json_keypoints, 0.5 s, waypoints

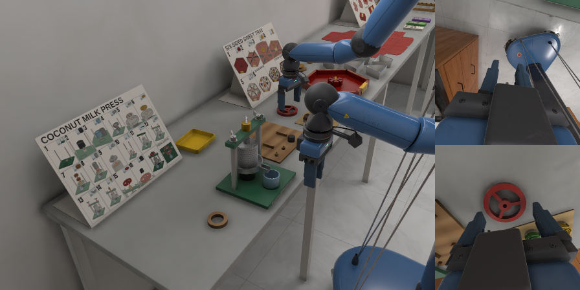R 463 -494 44, 0 0 -100, -60 -80 0, 94. L 380 200 175, 0 0 -100, -40 -92 0, 34. Base. Camera 436 1015 788, 19 -82 -54, -98 -19 -6
{"right": {"points": [462.9, -493.3, 164.3, 496.6, -447.8, 44.1, 428.4, -539.2, 44.5]}, "left": {"points": [379.5, 199.5, 295.1, 369.1, 174.9, 174.9, 390.6, 224.7, 175.2]}, "base": [0.0, 0.0, 0.000]}

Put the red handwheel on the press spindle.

{"right": {"points": [466.9, -492.9, 151.2, 501.2, -447.3, 31.2, 433.8, -539.2, 31.2]}, "left": {"points": [379.8, 199.5, 295.0, 369.3, 175.0, 174.9, 390.8, 224.8, 175.1]}, "base": [0.1, -0.1, 0.000]}
